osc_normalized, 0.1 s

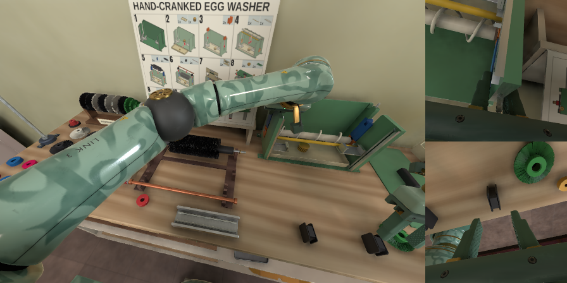R 347 -371 89, -27 2 -96, -5 -100 0, 45. L 663 -122 176, 65 0 -76, -1 100 0, 18. Base. Head 11 45. Camera 200 15 454, 69 13 -71, 19 -98 0

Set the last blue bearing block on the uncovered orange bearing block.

[0.000, 0.000, 0.000, 0.000, 0.000, 0.000, 0.18, 0.000, -0.001, -0.022, 0.000, 0.000, 0.000, 1.00, 0.000, 0.000, 0.000, 0.000, 0.000]
